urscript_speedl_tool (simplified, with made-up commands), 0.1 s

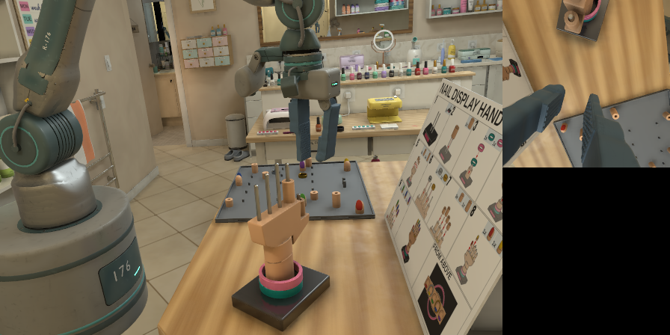R 78 223 698, -1 100 0, -75 -1 67, 28. Camera 1291, -3 33 95, 100 10 0

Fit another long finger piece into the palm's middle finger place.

speedl(in_tool([-0.201, 0.062, 0.119, 0.00, 0.00, 0.00]), a=5)
rq_move(176)
